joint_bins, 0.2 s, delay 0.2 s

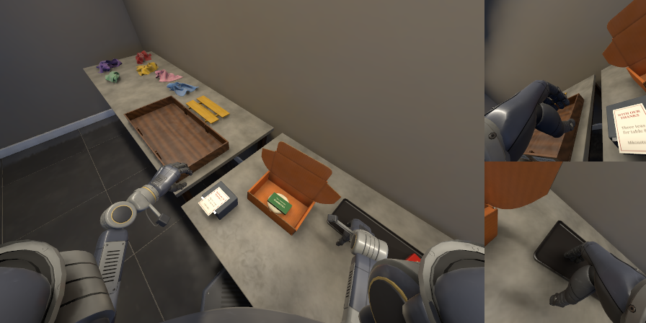R joints 6 -25 27 111 -1 -53 20, 283 -415 832, 0 -1 -100, 67 -74 1, 85, tips 15 -3 124, 21 97 127, 4 96 125, -12 98 122, -29 106 101. L joints -45 -26 58 119 68 -44 -47, 437 213 1004, 51 -24 -83, -74 37 -56, 30, tips 15 -24 125, 21 -69 125, 4 -69 125, -13 -70 122, -28 -72 109. Torso joints 671. Base. Head 0 52. Camera 107 0 1526, 62 0 -78, 0 -100 0

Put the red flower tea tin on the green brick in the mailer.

128 127 127 127 128 130 129 203 128 130 128 128 128 128 128 126 128 128 126 128 128 128 128 128 128 128 128 128 128 128 82 128 128 128 128 128 128 128 128 128 128 128 128 128 128 128 128 128 128 128 128 128
